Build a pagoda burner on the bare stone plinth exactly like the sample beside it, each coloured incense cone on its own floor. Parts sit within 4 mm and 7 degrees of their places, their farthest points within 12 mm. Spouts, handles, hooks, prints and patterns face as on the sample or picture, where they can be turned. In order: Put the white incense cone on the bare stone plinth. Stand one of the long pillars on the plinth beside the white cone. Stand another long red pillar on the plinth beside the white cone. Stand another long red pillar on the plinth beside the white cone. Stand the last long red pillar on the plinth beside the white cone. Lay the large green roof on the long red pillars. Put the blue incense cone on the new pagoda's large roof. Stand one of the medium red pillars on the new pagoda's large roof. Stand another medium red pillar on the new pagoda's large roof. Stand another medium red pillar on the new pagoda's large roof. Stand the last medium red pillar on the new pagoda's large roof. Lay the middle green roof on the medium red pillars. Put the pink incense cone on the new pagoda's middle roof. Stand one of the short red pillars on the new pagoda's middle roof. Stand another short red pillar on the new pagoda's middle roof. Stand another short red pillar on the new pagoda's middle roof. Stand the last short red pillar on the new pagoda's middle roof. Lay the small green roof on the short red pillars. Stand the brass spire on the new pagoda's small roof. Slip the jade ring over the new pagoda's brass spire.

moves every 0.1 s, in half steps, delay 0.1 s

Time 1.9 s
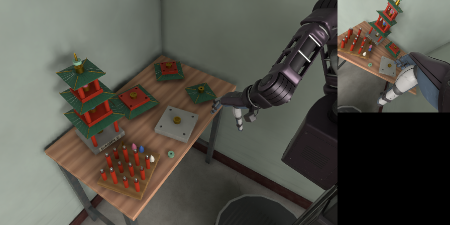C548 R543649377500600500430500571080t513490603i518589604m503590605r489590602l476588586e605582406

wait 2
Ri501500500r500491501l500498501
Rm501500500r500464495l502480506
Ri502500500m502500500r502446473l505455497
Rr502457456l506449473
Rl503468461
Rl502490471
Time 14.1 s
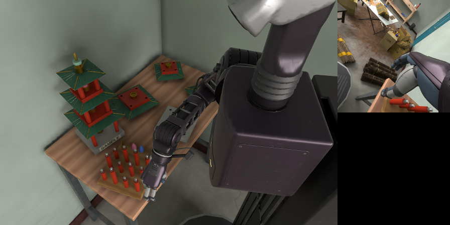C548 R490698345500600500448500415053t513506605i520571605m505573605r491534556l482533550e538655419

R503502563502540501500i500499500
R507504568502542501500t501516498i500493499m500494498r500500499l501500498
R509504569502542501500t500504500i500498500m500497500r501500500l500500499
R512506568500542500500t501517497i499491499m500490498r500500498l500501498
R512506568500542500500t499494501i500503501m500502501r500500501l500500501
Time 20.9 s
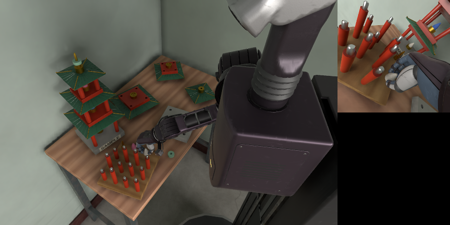C548 R478715395500600500408500539015t513526604i520553605m505554604r492534552l482533547e562661406

R550456584500518500500t501508498i499494498m500497499r500500498e548444549
R546468595500518500500t502510498i498493498r500500498l500501498e544440548
R542480600502518501500r500500498e538440541
R548490602503520499500t502510497m500496499r500501498l500501498
R558496598501520498500
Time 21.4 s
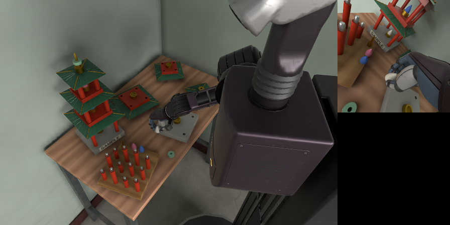C548 R489707417499600500415500553015t513526604i520553605m505554604r492534549l482534544e573648417

R568502588500518500500
R573508580502518501500
R569520567502518501500r499501499l500501500
R559532553501516498500
R537540533501512498500
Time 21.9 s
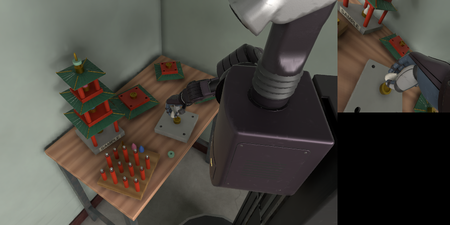C548 R505709438499600500424500565014t513526604i520553605m505554604r492535547l482535543e584637419

R516540514
R503530503502504501500t501506498i499495498m500498499r500501500
R500518500
hold
hold
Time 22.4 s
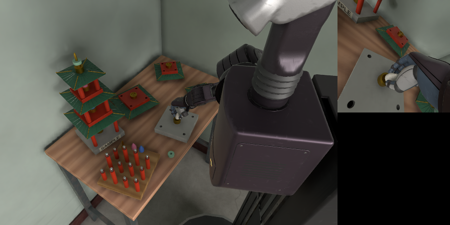C548 R509717441500600500427499569015t513525604i520553605m505553604r491536547l482535543e585640416

hold
R495504496502500501500
R494508494503500503500
R496510494
R497510497
R498510499
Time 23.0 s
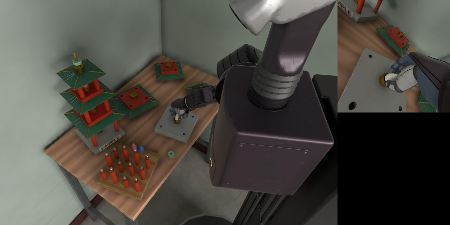C548 R509718441498600502427498569015t513525604i520553605m505553604r491536547l482535543e585642414

R498510499
R499506497
hold
hold
hold
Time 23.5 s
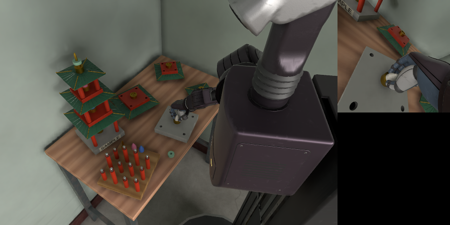C548 R508720441498600502427497569015t513525604i520553605m505553604r491536547l482535543e584643413

R498500499t501504500i500498500m500499500
R498502499t500501500i500501500m500499500
Rt500498500i500502500m500502500
R499500497t500496500i500505500m500505500
R498496499t500490500i500512500m500511500r500500501l500500501
R498488499t500490500i500514500m500509501r500499504l501498503
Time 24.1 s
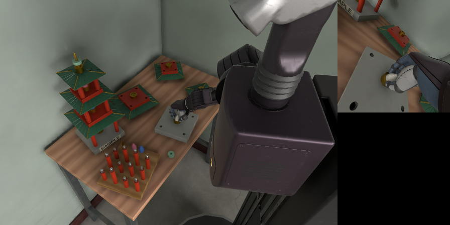C548 R508720441498600502427497569019t513523604i520554605m505555604r491536547l482535543e584643413

R499470497t500494500i500508500m500506501r500499503l500499503
R496456494500496500500i500502500r500498505l501498504e511466523
R486446480501484498500m500501500r500499504l500499503e506456536
R471444462501472498500r500499504l500499503e495454543
R456452444501464498500r500500502
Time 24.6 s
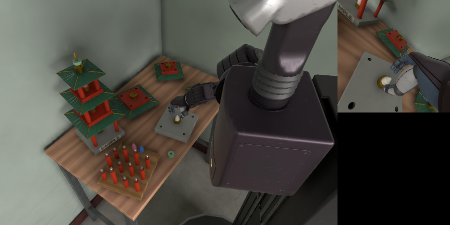C548 R508712440498600502425497566038t512514604i520565605m505565605r492534553l482533548e586638417

R448462432500460500500
R442470424498458499500r500500501l501500501
R443476422498458499500
R442480420498458499500
R442482420500458500500
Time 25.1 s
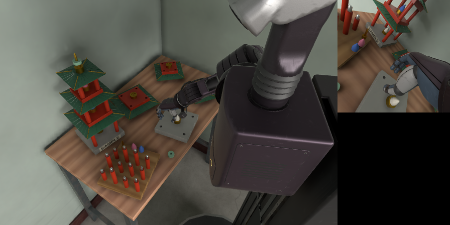C548 R496703424499600501408498538038t513514604i520565605m505565605r492534555l482533550e579633426

R444480420499460497500
R444476420499460497500
R443472422498458499500
R442470424498458499500
R443472428498460499500
